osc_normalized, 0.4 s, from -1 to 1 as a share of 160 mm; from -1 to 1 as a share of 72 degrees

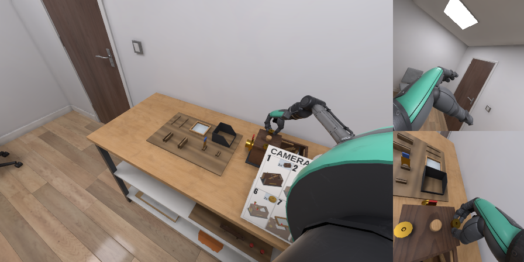R 414 -651 146, -2 0 -100, 100 -4 -2, 17, tips 15 30 124, 24 63 125, 6 61 124, -10 40 63, -21 39 56. L 380 459 682, 69 -71 -15, -69 -58 -44, 96, tips 15 12 123, 21 -106 124, 4 -106 125, -13 -107 122, -28 -104 102. Base. Head -30 41. Camera 75 -42 667, 65 -37 -66, -50 -87 0

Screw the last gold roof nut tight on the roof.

[-0.010, -0.003, -0.002, -0.011, 0.003, -0.585, 0.95, 0.000, 0.000, 0.000, 0.000, 0.000, 0.000, -0.002, -0.007, -0.001, 0.001, 0.003, -0.017, -0.004, 0.002, -0.013, 0.000, 0.000, 0.000, 0.000, 0.000, 0.000, -1.00, 0.000, 0.000, 0.000, 0.000, 0.000, 0.000, 0.000, 0.000, 0.000, 0.000, 0.000, 0.000, 0.000, 0.000, 0.000, 0.000, 0.000, 0.000, 0.000, 0.000]
